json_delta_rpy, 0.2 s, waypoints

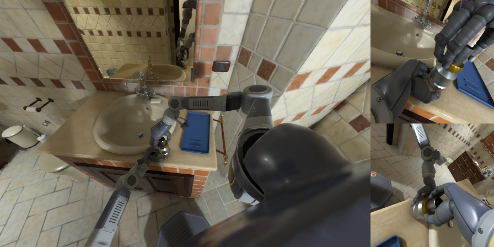R 455 -148 120, 0 0 -100, 4 100 0, 43, tips 15 16 124, 24 74 125, 6 75 125, -9 40 58, -21 40 53. L 457 -138 28, -11 -86 -50, -99 13 0, 32, tips 15 -14 124, 15 -79 125, 6 -45 63, -10 -42 56, -22 -41 51. Base. Head -35 48. Camera 98 -46 669, 55 -38 -75, -57 -82 0

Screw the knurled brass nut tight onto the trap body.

{"right": {"position": {"x": 0.2, "y": 0.3, "z": -0.6}, "rotation": {"roll": 0.1, "pitch": -0.2, "yaw": -17.7}, "grip": 0.30, "thumb": {"thumb_x": 1.0, "thumb_y": 16.5, "thumb_z": -2.5}, "index": {"index_x": -1.0, "index_y": -7.6, "index_z": -1.0}, "middle": {"middle_x": 0.1, "middle_y": -9.1, "middle_z": -2.0}, "ring": {"ring_x": -1.0, "ring_y": 1.0, "ring_z": -0.8}, "little": {"little_x": 0.2, "little_y": 0.5, "little_z": -1.0}}, "left": {"position": {"x": 0.3, "y": 0.1, "z": 0.3}, "rotation": {"roll": -0.1, "pitch": 0.1, "yaw": 0.1}, "grip": 0.18, "thumb": {"thumb_x": 3.7, "thumb_y": -33.1, "thumb_z": -8.1}, "index": {"index_x": 3.5, "index_y": 31.2, "index_z": -8.0}, "middle": {"middle_x": 0.0, "middle_y": -0.1, "middle_z": 0.0}, "ring": {"ring_x": -0.1, "ring_y": -0.2, "ring_z": -0.3}, "little": {"little_x": 0.4, "little_y": 0.0, "little_z": 0.0}}}
